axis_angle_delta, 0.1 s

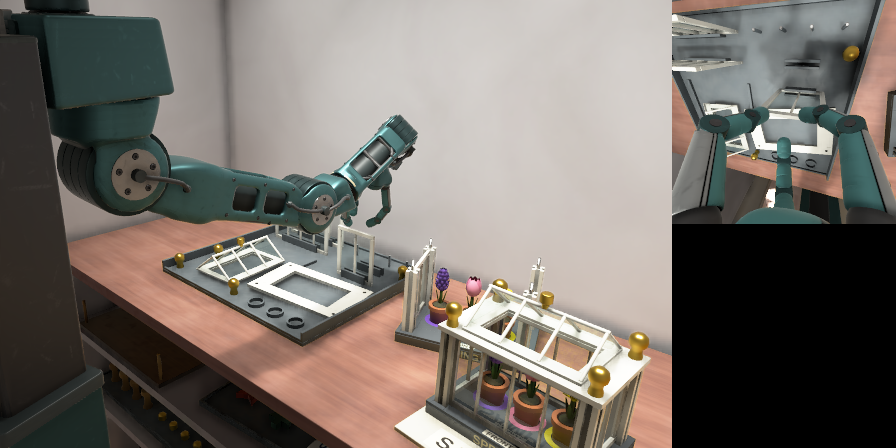R 693 -56 163, 6 25 -97, -70 -67 -22, 41, tips 0 -29 153, 25 14 152, -25 14 152. Base. Camera -392 -540 573, 84 42 -34, 45 -89 2

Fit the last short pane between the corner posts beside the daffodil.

position: 0.0 -0.1 -0.6; gripper: 2.7; thumb: 0.0 0.5 0.0; index: -0.6 -0.3 0.0; middle: 0.6 -0.3 0.0
base: 0.0 0.0 0.0
